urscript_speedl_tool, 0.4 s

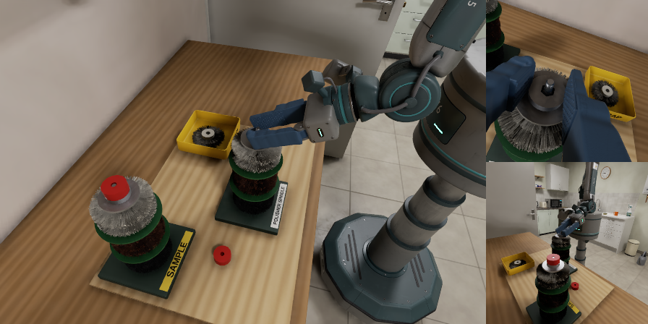R 33 347 415, -85 47 23, 25 -3 97, 34. Camera 1443, 1 74 67, 100 -1 0

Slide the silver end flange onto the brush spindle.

speedl(in_tool([0.000, 0.000, 0.000, 0.00, 0.01, 0.00]), a=5)
rq_move(117)
